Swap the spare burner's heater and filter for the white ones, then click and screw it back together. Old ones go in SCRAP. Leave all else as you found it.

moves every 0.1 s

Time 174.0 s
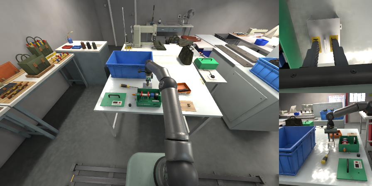C546 R522662436500600500503500600011e541589349

hold
hold
R500499500
R500493499
R499484498
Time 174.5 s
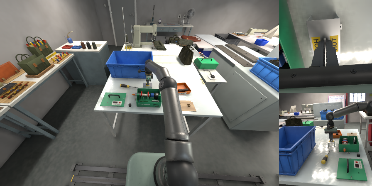C546 R522661436500600500503500600003e542588349

R499471495
R498461492
R497457486e506471488
R495460481e509467484
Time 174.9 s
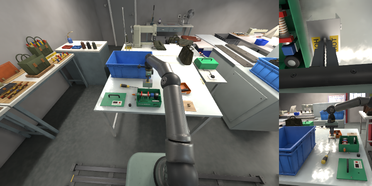C546 R521645432500600500503500600003e543577345

R493471471e510459479
R490482462
R489490457
R489495456
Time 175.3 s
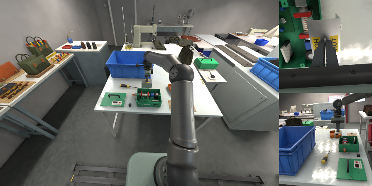C546 R517636417500600501503499600003e547559334

R490504463
R493512473
R496519486
R499521495
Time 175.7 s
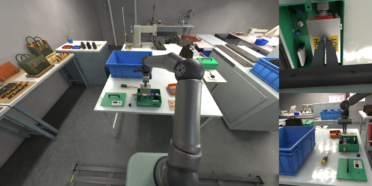C546 R514640405500600500503500600003e549551327

R500517500
R500509500
R500503500
R500501500
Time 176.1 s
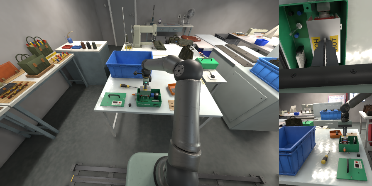C546 R514646405500600500503500600003e549552328

hold
hold
R500500500
R500502500
R500508500
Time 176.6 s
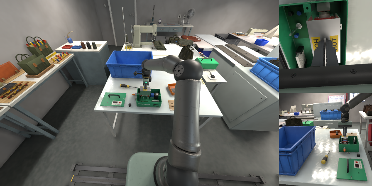C546 R514646405500600500503500600003e549553328

R499514500
R499518500
R500520500
R501520500
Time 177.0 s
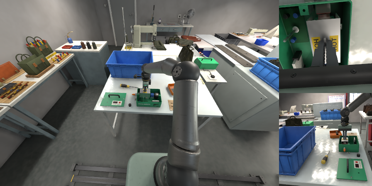C546 R514655405500600500503500600003e548555331

R500519499
R500515500
R500510500
hold
